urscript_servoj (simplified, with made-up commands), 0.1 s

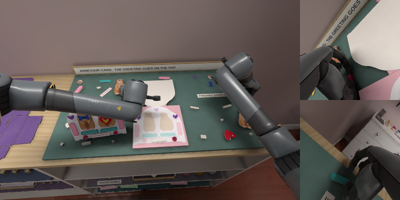R joints 25 39 -20 89 7 -106 96, 586 -426 30, 0 -1 -100, 14 -99 1, 10, tips 17 28 107, 26 65 109, 6 44 75, -13 41 67. L joints 72 47 -95 113 34 -87 102, 551 98 13, -1 24 -97, -97 -22 -4, 5, tips 17 -31 108, 25 -60 109, 6 -44 69, -13 -41 61. Torso joints 654. Base. Camera 126 -1 553, 63 0 -77, -1 -100 0
right: servoj([0.4378, 0.6803, -0.3514, 1.5466, 0.1277, -1.8473, 1.6680])
right: rq_move(228)
right: set_thumb([0.017, 0.028, 0.107])
right: set_index([0.026, 0.065, 0.109])
right: set_middle([0.006, 0.044, 0.075])
right: set_ring([-0.013, 0.041, 0.067])
left: servoj([1.2538, 0.8249, -1.6641, 1.9733, 0.5966, -1.5140, 1.7855])
left: rq_move(242)
left: set_thumb([0.017, -0.031, 0.108])
left: set_index([0.025, -0.060, 0.109])
left: set_middle([0.006, -0.044, 0.069])
left: set_ring([-0.013, -0.041, 0.061])
set_torso([0.654])
set_base([0.000, 0.000, 0.0000])

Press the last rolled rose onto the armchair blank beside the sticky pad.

right: servoj([0.4371, 0.6805, -0.3510, 1.5480, 0.1276, -1.8479, 1.6681])
left: servoj([1.2649, 0.8435, -1.6530, 1.9970, 0.6045, -1.5149, 1.7652])
left: rq_move(249)
left: set_thumb([0.017, -0.032, 0.107])
left: set_index([0.025, -0.058, 0.108])
left: set_middle([0.006, -0.044, 0.070])
set_base([0.000, 0.000, 0.0003])
